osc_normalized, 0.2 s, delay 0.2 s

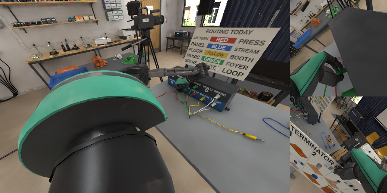R 582 -330 372, -6 0 -100, 71 70 -4, 0, tips 16 40 125, 21 53 126, 5 51 123, -12 49 122, -27 49 108. L 485 527 52, 4 2 -100, 28 -96 0, 9, tips 14 -34 124, 24 -58 126, 6 -57 125, -10 -43 56, -22 -42 51. Base. Head 69 37. Camera 72 81 481, 23 74 -63, 93 -36 -9

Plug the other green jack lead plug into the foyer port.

[0.000, 0.000, 0.000, 0.000, 0.000, 0.000, 1.00, 0.000, 0.000, 0.000, 0.000, 0.000, 0.000, 0.000, 0.000, 0.000, 0.000, 0.000, 0.000, 0.000, 0.000, 0.000, 0.007, 0.006, -0.001, 0.000, 0.000, 0.000, 1.00, 0.000, 0.000, 0.000, 0.000, 0.000, 0.000, 0.000, 0.000, 0.000, 0.000, 0.000, 0.000, 0.000, 0.000, 0.000, 0.000, 0.000, 0.000, 0.000, 0.000]
